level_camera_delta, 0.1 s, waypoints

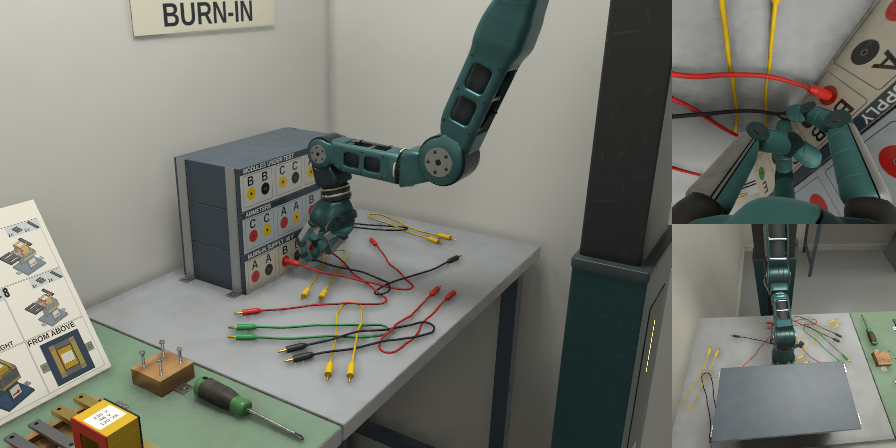R -51 553 1344, -36 90 25, -73 -44 51, 19, tips 0 30 107, 11 6 150, -10 6 150. Base. Camera 1441, 0 34 94, 100 1 0

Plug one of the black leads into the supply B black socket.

R496500503500500500501t500500500i479488484m521488484 B500500500
